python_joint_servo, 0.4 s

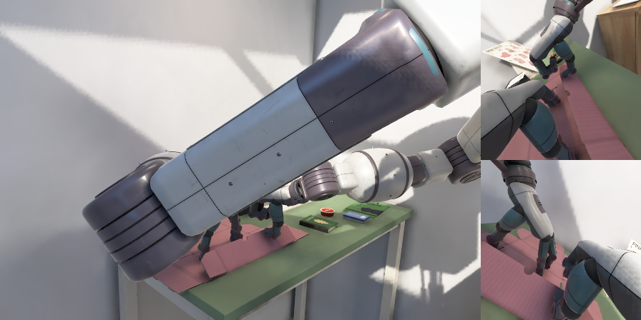R joints 41 42 -68 113 -7 -67 76, 615 -97 849, 31 0 -95, 95 1 31, 5, tips 24 26 134, 30 52 80, 7 50 80. L joints 54 33 -65 85 81 -56 -48, 643 28 821, 2 -1 -100, -10 99 -2, 118, tips 24 8 152, 30 -130 154, 6 -130 154. Torso joints 565. Base. Camera -67 669 1267, 69 -69 -21, -70 -71 3
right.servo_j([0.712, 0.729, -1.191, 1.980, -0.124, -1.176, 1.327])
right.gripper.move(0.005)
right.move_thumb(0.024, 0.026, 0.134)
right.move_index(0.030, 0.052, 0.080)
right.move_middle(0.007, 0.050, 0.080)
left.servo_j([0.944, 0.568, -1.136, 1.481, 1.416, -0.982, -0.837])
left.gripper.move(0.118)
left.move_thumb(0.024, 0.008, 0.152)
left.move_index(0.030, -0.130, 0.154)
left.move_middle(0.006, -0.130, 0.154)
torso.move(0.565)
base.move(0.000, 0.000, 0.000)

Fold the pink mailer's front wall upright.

right.servo_j([0.658, 0.697, -1.188, 1.889, -0.364, -1.074, 1.430])
right.gripper.move(0.004)
right.move_thumb(0.024, 0.027, 0.134)
right.move_middle(0.008, 0.050, 0.080)
left.servo_j([0.958, 0.549, -1.158, 1.446, 1.394, -1.008, -0.822])
left.gripper.move(0.103)
left.move_thumb(0.025, 0.007, 0.152)
left.move_middle(0.006, -0.121, 0.157)
torso.move(0.563)
base.move(0.000, 0.000, -0.001)
